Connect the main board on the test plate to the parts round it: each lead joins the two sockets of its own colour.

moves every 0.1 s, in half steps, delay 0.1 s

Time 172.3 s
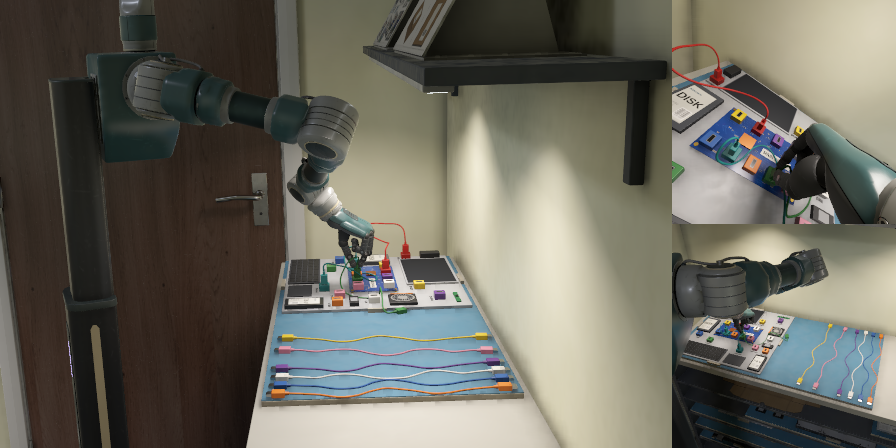C513 R506624707500599511600500501000t515537624i516555625m507544566r490542559l479541554e492538629

R496486501r500499503
R497472500500496500500t500494501r500500502l500498503e502478493
R500456500499492499500m500500502r500500502l500500501
R500440500494480500500m500500502r500500502l500500501
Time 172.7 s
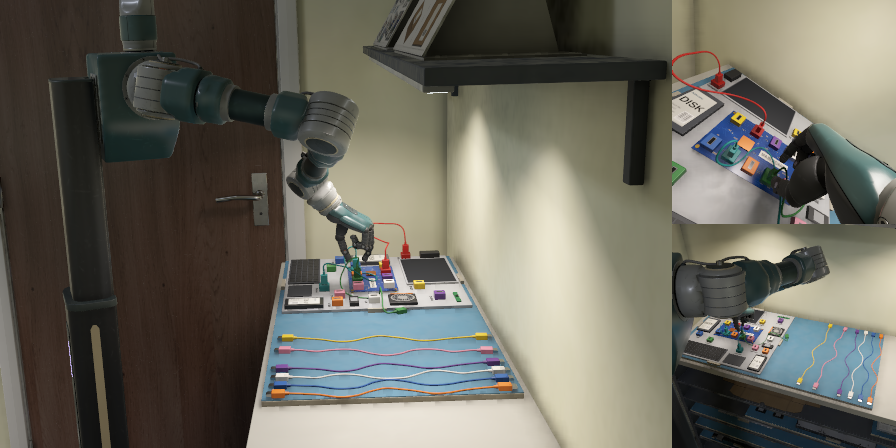C513 R506619707500599511600499503012t515528624i516566625m506543572r490541563l479539559e492536629

R499432499490470498500
R502432496490464498500r500499501e495442467
R503436492490462498500r500499501e491442465
R506440489489462497500
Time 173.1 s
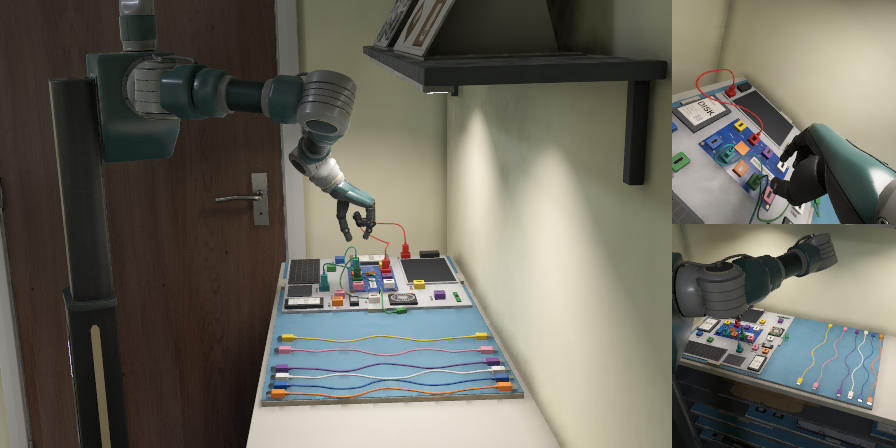C513 R506606706500600505597499524012t515527625i515566625m506543574r490541565l479539560e492526623

R507446483490462495500
R510454478490462495500
R514460471490462495500
R516472464490462495500
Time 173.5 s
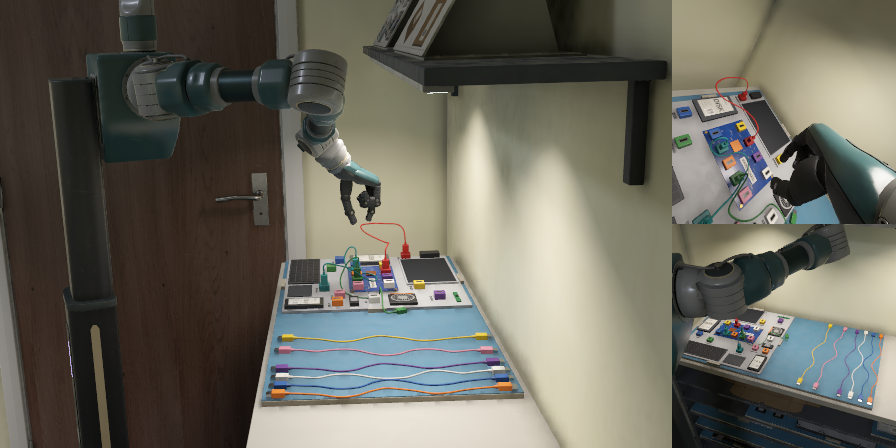C513 R509595702503600498586498550012t515527625i515566625m506543574r490540566l479539560e488516615

R519486459492462494500
R521496457493462493500e463504444
R519500456492460491500e463506447
R519500456492460491500e463510450
